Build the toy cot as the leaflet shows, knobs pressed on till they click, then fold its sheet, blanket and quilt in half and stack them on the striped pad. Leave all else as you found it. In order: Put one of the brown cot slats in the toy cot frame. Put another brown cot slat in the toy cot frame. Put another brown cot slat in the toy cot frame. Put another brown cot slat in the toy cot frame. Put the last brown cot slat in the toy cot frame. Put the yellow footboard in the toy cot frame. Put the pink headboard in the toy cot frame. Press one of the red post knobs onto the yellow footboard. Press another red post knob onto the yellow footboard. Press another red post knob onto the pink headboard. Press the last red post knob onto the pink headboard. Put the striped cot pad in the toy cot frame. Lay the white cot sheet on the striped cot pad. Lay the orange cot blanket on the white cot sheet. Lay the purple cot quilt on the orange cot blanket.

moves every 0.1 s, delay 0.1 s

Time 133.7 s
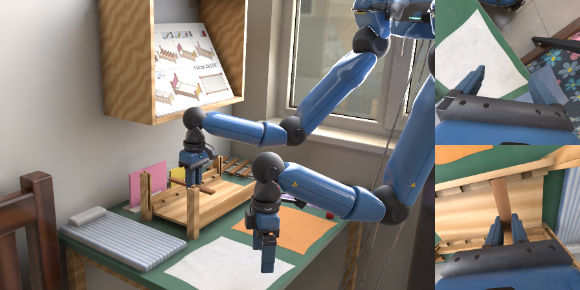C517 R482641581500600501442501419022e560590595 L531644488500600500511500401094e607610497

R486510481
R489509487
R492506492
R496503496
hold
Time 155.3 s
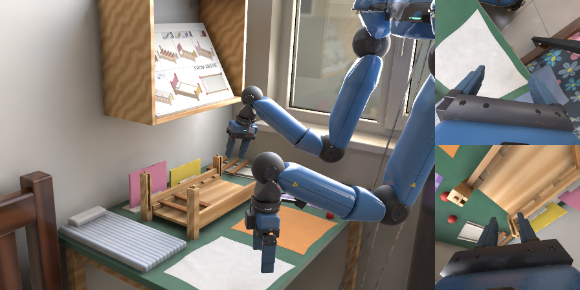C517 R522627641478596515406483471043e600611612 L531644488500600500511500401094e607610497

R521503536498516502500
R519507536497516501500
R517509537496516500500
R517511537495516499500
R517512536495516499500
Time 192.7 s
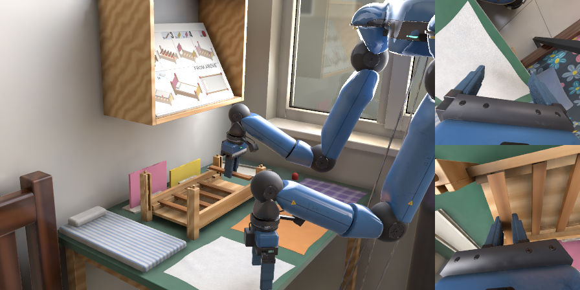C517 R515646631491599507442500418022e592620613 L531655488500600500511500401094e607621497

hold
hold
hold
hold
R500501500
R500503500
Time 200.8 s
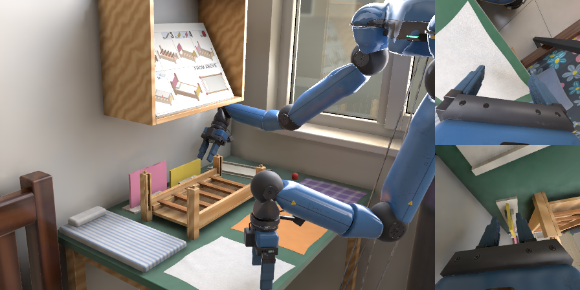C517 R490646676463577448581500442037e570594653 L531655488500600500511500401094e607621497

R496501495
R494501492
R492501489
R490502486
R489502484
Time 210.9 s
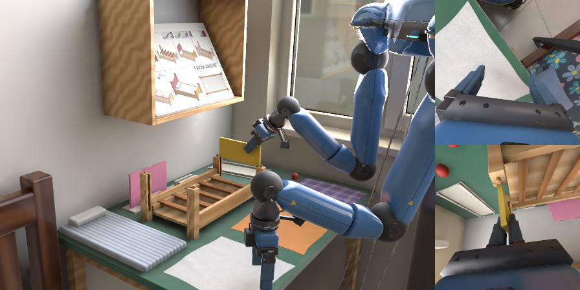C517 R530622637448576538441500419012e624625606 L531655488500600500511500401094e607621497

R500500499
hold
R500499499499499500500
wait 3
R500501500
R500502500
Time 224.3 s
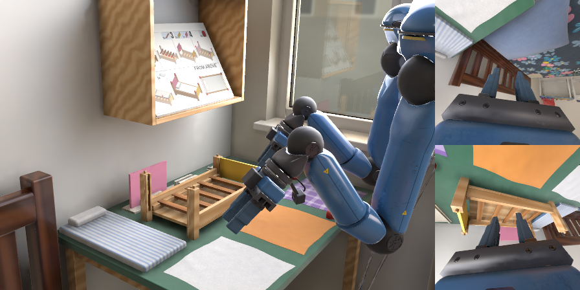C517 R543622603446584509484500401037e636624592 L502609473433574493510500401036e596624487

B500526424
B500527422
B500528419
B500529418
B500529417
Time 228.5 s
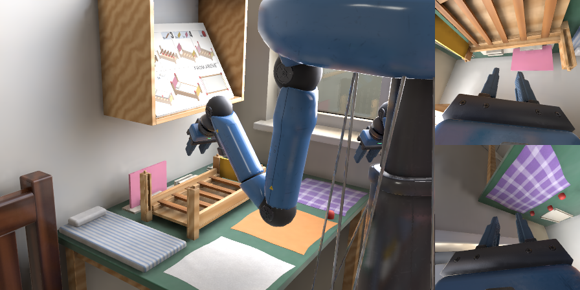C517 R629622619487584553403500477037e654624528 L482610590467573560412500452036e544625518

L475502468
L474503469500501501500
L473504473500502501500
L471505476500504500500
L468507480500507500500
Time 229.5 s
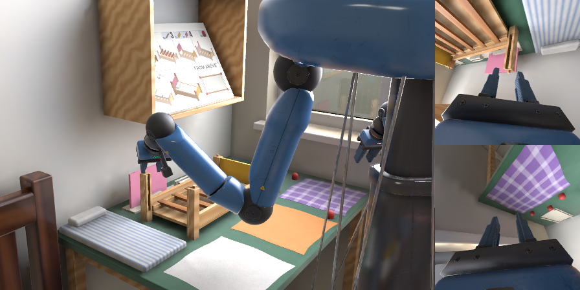C517 R629622619487584553403500477037e654624528 L448617565481573565404500472036e522621518

L472509496498512500500
L476509500498512500500
L481509504498513500500
L485509507498513501500
L487509510498514501500
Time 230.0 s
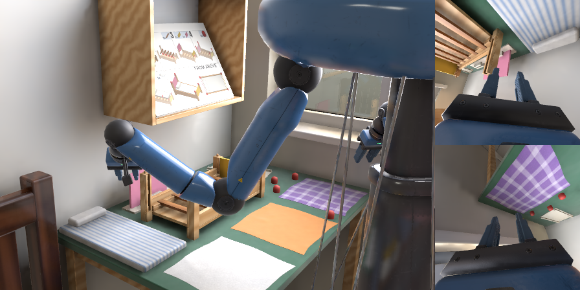C517 R629622619487584553403500477037e654624528 L434623564499575566400500500036e506614519

L489509511497514501500
L489509511497513501500
L488509511498513500500
L488509511498514500500
L488510510498514501500
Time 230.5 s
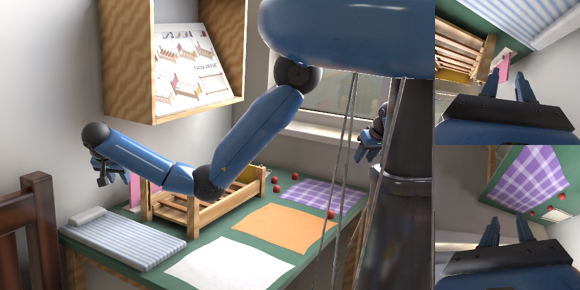C517 R629622619487584553403500477037e654624528 L428628570515578561403500524036e493605523

L490510512498514501500
L493508515498513501500
L497507518498512501500
L501507520498511502500
L503506518498509502500
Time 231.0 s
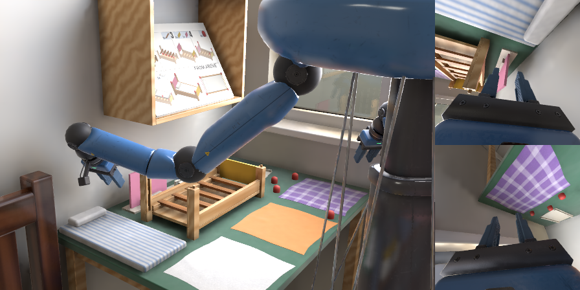C517 R629622619487584553403500477037e654624528 L424633578529580552413500548036e484596531

L504504516498507501500
L503503512499505501500
L501502508500504501500
L501501504
hold
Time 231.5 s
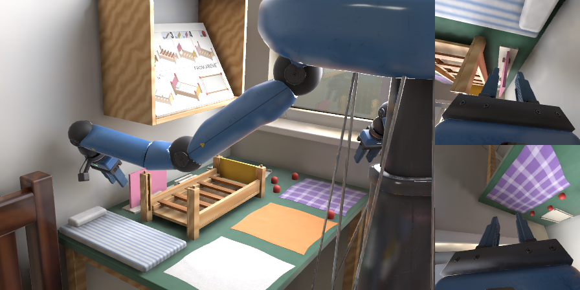C517 R629622619487584553403500477037e654624528 L425635585533582547419500558036e482593535

L500500500
hold
hold
L502500502
L504500505
L507501508
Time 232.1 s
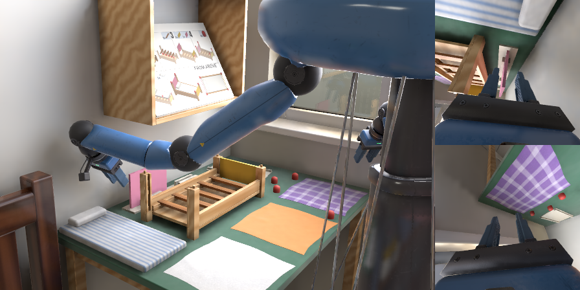C517 R629622619488584553403500477037e654624528 L426635587533582547419499558036e483593535

L509502510
L511502513
L512502515
L513502515499501500500
L513503515
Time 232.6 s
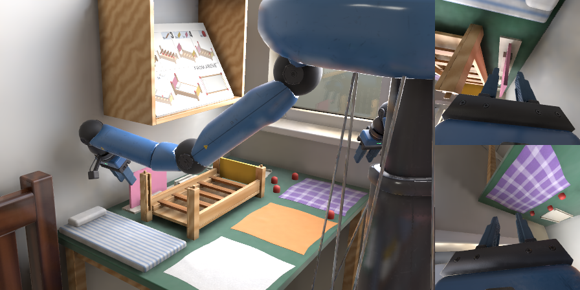C517 R629622619488584553403500477037e654624528 L433637595534582546419500559036e487596539

L512503514
L511502513
L509501510
L507501508
L505501506
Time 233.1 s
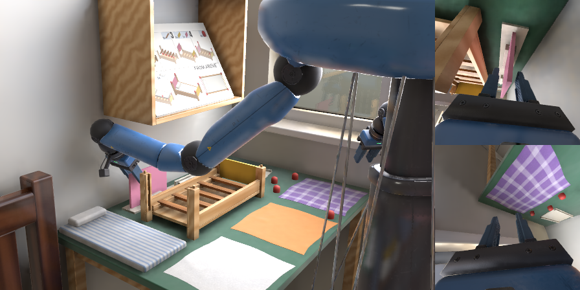C517 R629622619487584553403500477037e654624528 L437638601533582546419500559036e490598541

L503500504
L501500502
hold
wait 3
L501499500500500500464
hold
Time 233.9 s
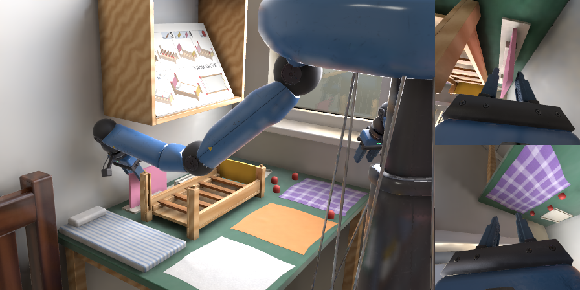C517 R629622619487584553403500477037e654624528 L438638602534582546419500559036e490598542

hold
hold
hold
hold
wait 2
L499497498
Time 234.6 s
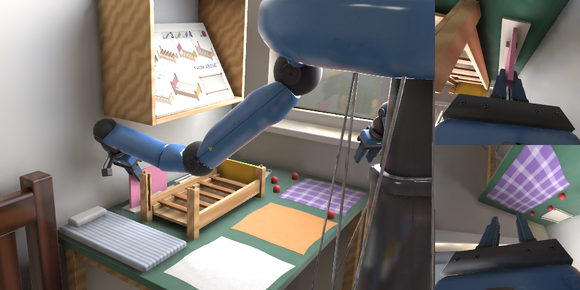C517 R629622619487584553403500477037e654624528 L438638602534582546419500559011e491599542

L498494497
L496490496
L495487494
L494487491
L492489488
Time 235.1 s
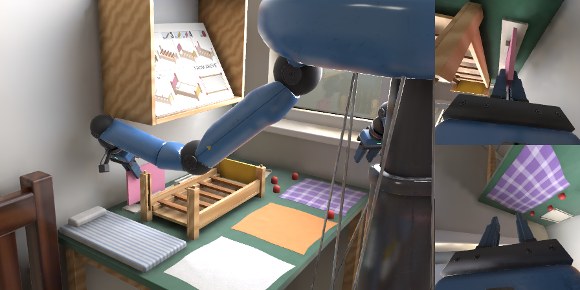C517 R629622619487584553403500477037e654624528 L435632598533582546419500559011e489597541

L490493485
L489497483
L488499483
L489499483
L490499483
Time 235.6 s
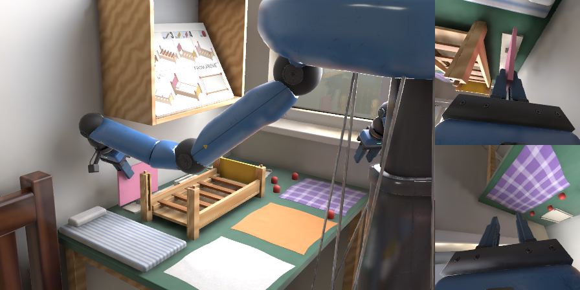C517 R629622619487584553403500477037e654624528 L430631590534582546419500559011e485595537

L491499485
L492499488
L494499491
L495499493
L497499495
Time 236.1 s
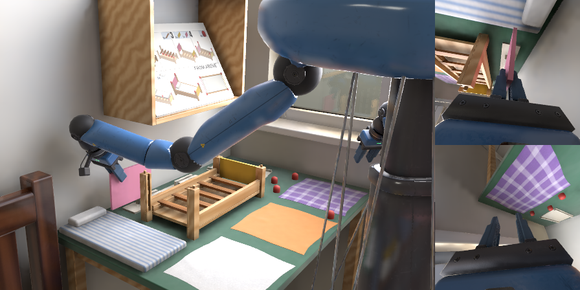C517 R629622619487584553403500477037e654624528 L426631583534582546419500559011e482593534

hold
L500500499
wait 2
L500499500
R500496500e500496500 L500495500e500496500
R500490500e500490500 L500489500e500490500
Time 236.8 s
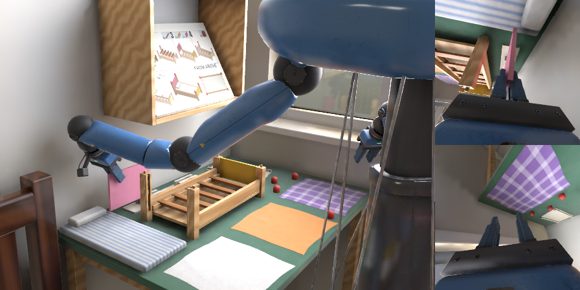C517 R629622619488584553403500477037e654624529 L426631583534582546419500559011e482592534

R500484500e500484500 L500483500e500483500
R501478499e500480501 L501478500e500480500
R501474499e499479504 L501473500e499479500
R500477500e499480503 L500476500e499480500
R500480500e500481501 L500479500e499480500
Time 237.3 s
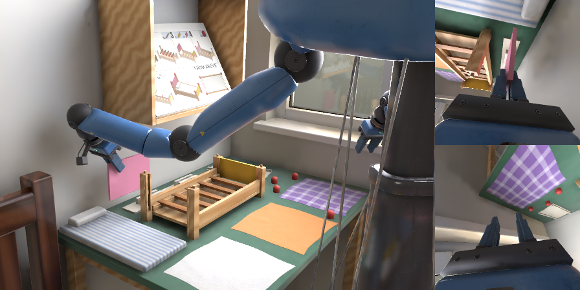C517 R629611619487584554403500477037e654614530 L426619583533582546419500559011e482582534

R500481500e500481500 L500481500e500481499
R500480500e500481500 L500480500e500481499
R500482500e500480499 L500481499e500481499
R501481500e500480499 L501480499e500480500
R501480499e500480499 L501480500e500480500
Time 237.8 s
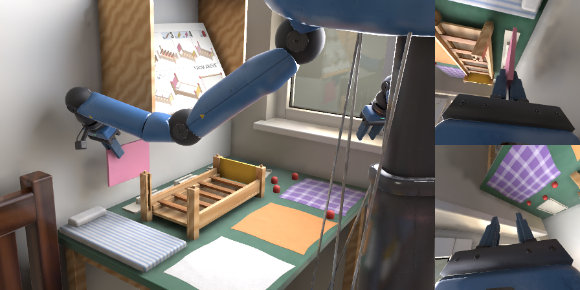C517 R629599619488584553403500477037e654603530 L426608583534582546419500559011e482571534

R500480499e500480499 L500480500e500480500
R500480500e500480500 L500480500e499480500
R500480500e500480500 L500479500e499479500
R500482500e501480498 L500481500e500480500
R500488500e501482495 L500487500e500482499
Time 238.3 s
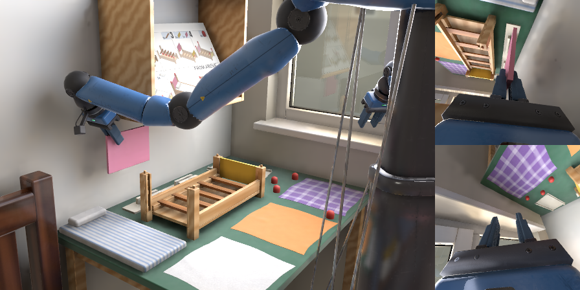C517 R629589619487584553403500477037e654591529 L426598583534582546419500559011e482560534

hold
L501499499
R500499500
hold
hold
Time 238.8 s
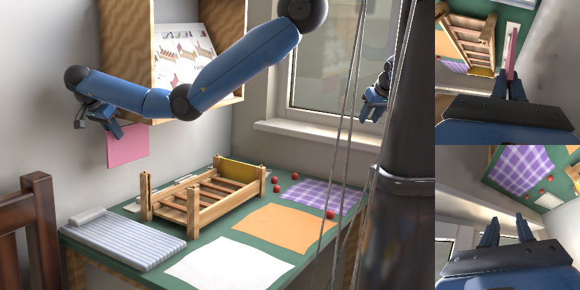C517 R629587619488584553403500477037e654589528 L426596583533582546419500559011e482558534

hold
L501499502
L502499504501501500500 B500500503
L504499507 B500500506
L505499509500501499500 B500500508
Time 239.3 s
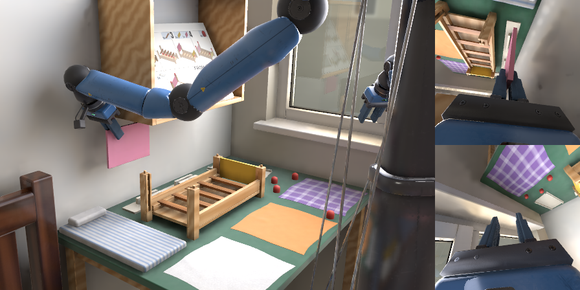C517 R627587619487584553403500476037e654589529 L426596583533582546419500559011e482558534

L506499512500502499500 B500500509
L507499514500503500500 B500500511
L509499516500503500500 B500500513
L511498518500503500500 B500500515
L512498521501503500500 B500500517
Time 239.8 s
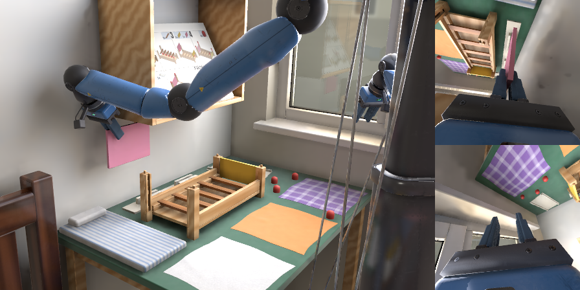C517 R621587620484584553404500471037e652589531 L426595584534582546419500559011e482557533

L512499523501504500500 B500500519
L513500523500504500500 B500500520
L513499525500504500500 B500500521
L514499526501504500500 B500500521
L515499527501504500500 B500500522
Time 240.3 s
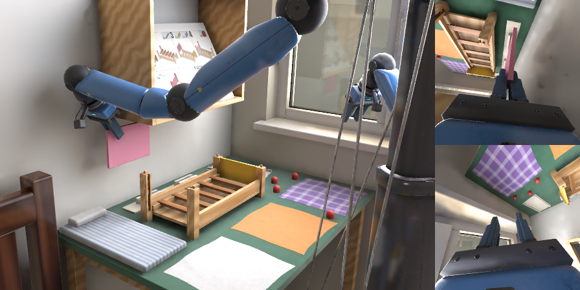C517 R611587621480584551407500464037e649589535 L426596584534582546419500559011e481557530

L516499527500505500500 B500500523
L515498527500505500500 B500500523
L515499528500504500500 B500500523
L515499528500504500500 B500500523
L515499527501505500500 B500500522
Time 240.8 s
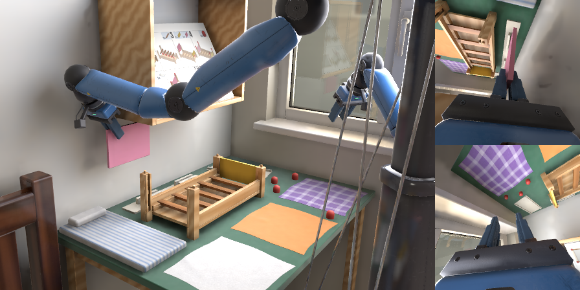C517 R601587621476584549410500456037e646589539 L426596584534582546419500559011e480556528

L515499526501505500500 B500500522
L514499525500504499500 B500500521
L513499523500504500500 B500500520
L512499522500504500500 B500500519
L512499520500503500500 B500500518
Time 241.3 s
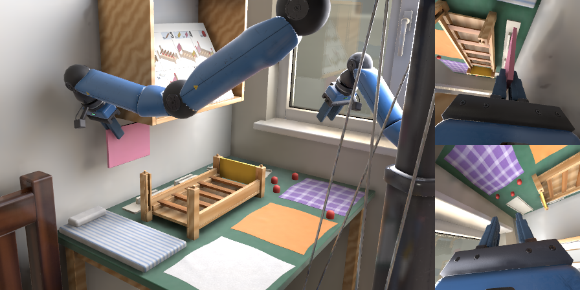C517 R591587621472584547414500449037e642589542 L426596584534582546420500559011e479554526

L511499519501503500500 B500500516
L509500516501503500500 B500500514
L508499514500502500500 B500500512
L507499512500501500500 B500500510
L505499509500501500500 B500500508
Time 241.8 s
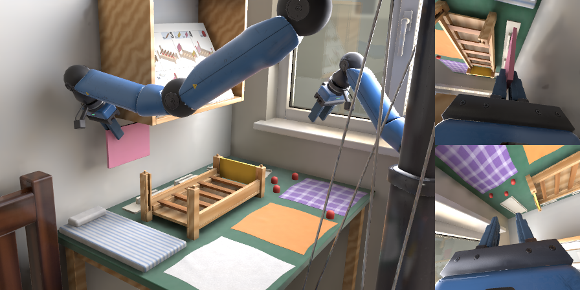C517 R585587620470584546417500445037e640589544 L426596583533582546419500559011e479553524

L503499506500501500500 B500500506
L502499504500501500500
hold
hold
hold
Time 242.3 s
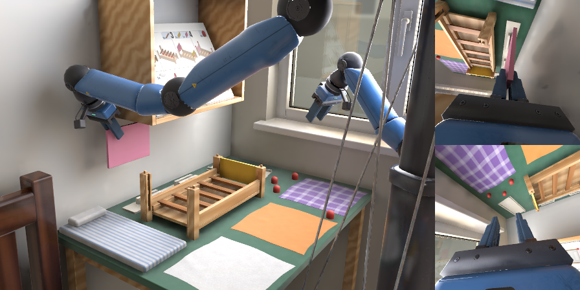C517 R584587620469584545417500444037e640589545 L426596584534582546419500559011e479552524

L502499497500498500500
L505499494501496501500
L508500490501494502500
L511500488501491502500
L513499485501489502500
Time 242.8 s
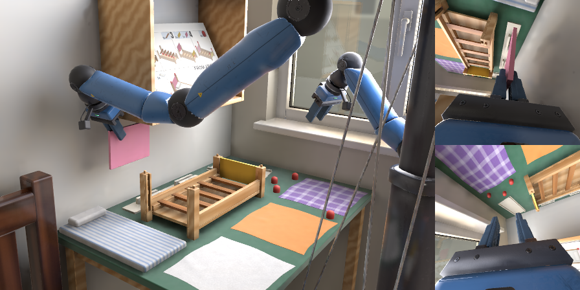C517 R584587620469584545417500444037e640589545 L429596580526583550414497551011e486562520

L515499482502488502500
L516499482502488502500
L516499482501488502500
L515499482501488502500
L515500483502487502500
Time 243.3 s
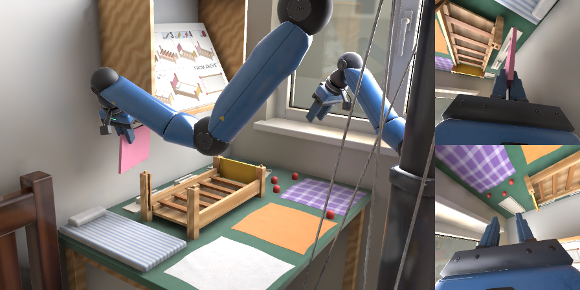C517 R584587620469584545417500444037e640589545 L439595569507582556404491526011e502576511

L514499487501487501500
L513499490501487500500
L513500493501487500500
L513500494500487499500
L513499495500488499500
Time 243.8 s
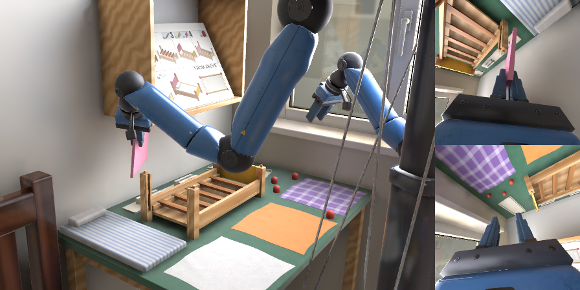C517 R584587620469584545417500444037e640589545 L445595565494582557400491502011e516583506

L512500495500487499500
L512500494500487499500
L513499494501487499500
L513500494501487499500
L512500494500487499500
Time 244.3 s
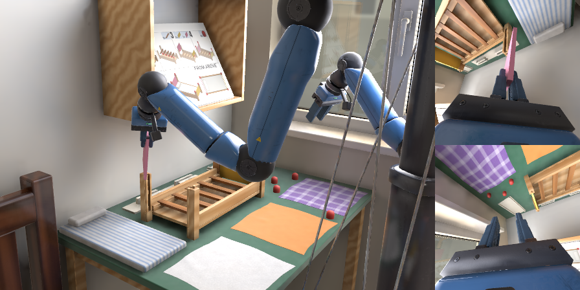C517 R584587620469584545417500444037e640589545 L452595562481582554403492477011e527587502

L512499494500487499500
L513499494501487499500
L513500494501487499500
L513500494500488499500
L513499494500487499500
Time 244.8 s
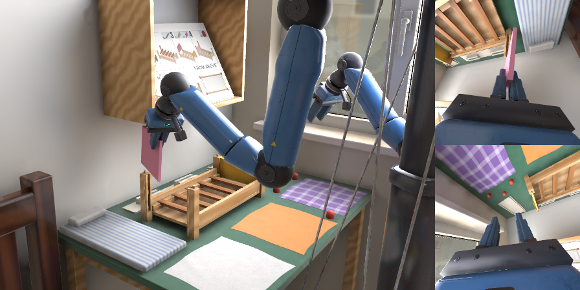C517 R584587620469584545417500444037e640589545 L460595558468582547413494451011e538589498

L514500495501487499500
L515500497501487499500
L515500498501487499500
L516500499501487499500
L517500500502488499500
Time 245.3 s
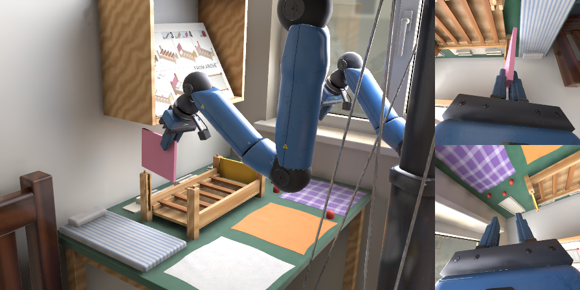C517 R584587620469584545417500444037e640589545 L469595557458582539428497430011e547589494

L515500500502489499500
L513500499501489499500
L511500499501491499500
L509501500501494499500
L505503500501497499500
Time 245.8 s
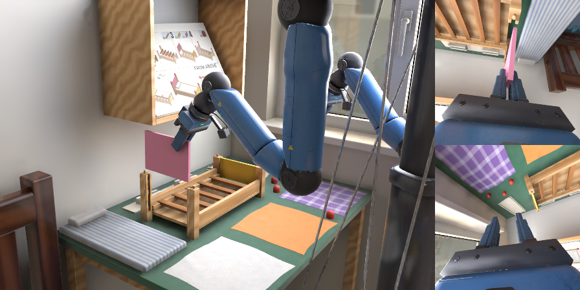C517 R584587620469584545417500444037e640589545 L475596557454582534441499420011e551589490

L502506500500499500500
hold
hold
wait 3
L500500500500499500500
L500501500
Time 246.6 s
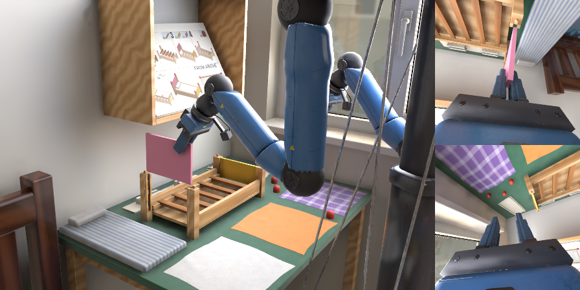C517 R584587620469584545417500444037e640589545 L475598557454582533442499419011e551589489

L500503500
L500503500501500500500
L499502500
L499502499
L500502500
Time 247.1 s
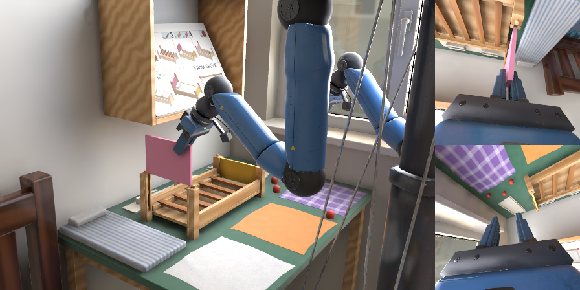C517 R584587620469584545417500444037e640589545 L475599557454582533442500419011e552589488

L500501500
L500500500
hold
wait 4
L500501500
L500502500
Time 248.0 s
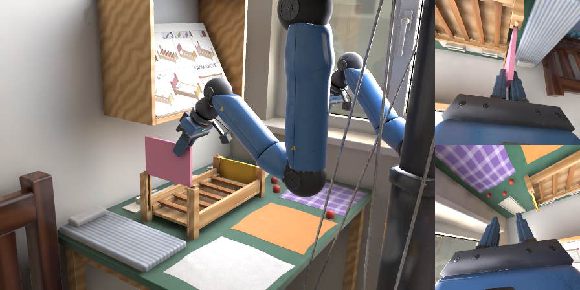C517 R584587620469584545417500444037e640589545 L475600557454582533442500419011e552589488

L500499500
L500499500
hold
hold
hold
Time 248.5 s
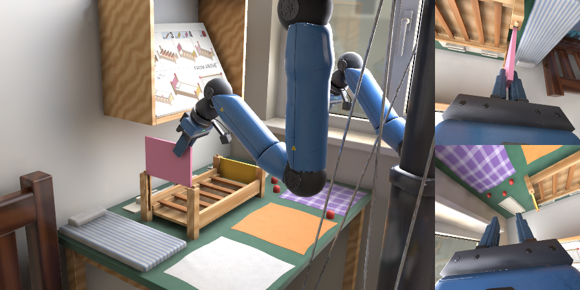C517 R584587620469584545417500444037e640589545 L475600557454582533442500419011e552589488

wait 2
L500500500
L500501500
L500502500
L499503500
L499504500
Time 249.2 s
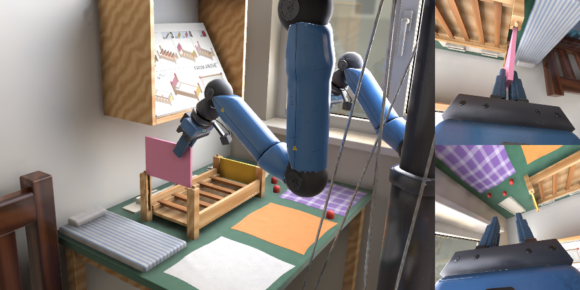C517 R584587620469584545417500444037e640589545 L475600557453582534442500419011e553589487

L499505500
L499507501
L499500501
hold
hold
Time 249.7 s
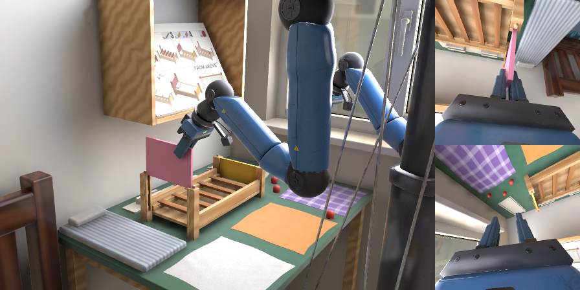C517 R584587620469584545417500444037e640589545 L475601557453582533442500419011e553589487

hold
hold
hold
L499499500
L499498500
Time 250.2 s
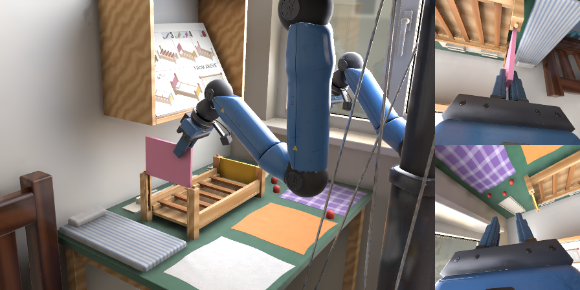C517 R584587620469584545417500444037e640589545 L475600557454582533442500419011e553589488

L499498500500499500500
L499498500
hold
hold
L501500499
hold
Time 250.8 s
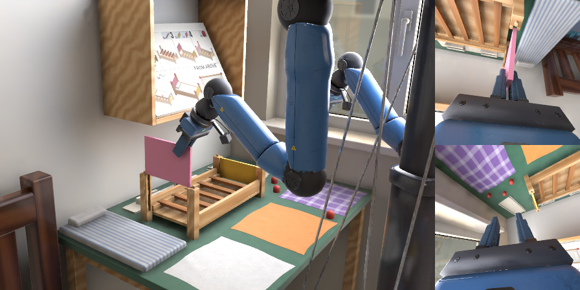C517 R584587620469584545417500444037e640589545 L475600557453582533443500418011e552589488

L500500500
hold
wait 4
L500499500500501500500
hold
hold
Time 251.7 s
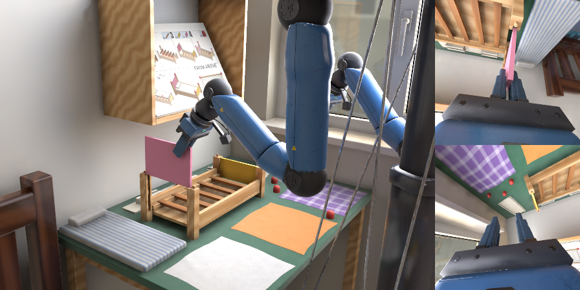C517 R584587620469584545417500444037e640589545 L475600557454582533442500419011e552589488

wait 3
L501500500
L501501500
L500501500
L500502500
hold
L500503500
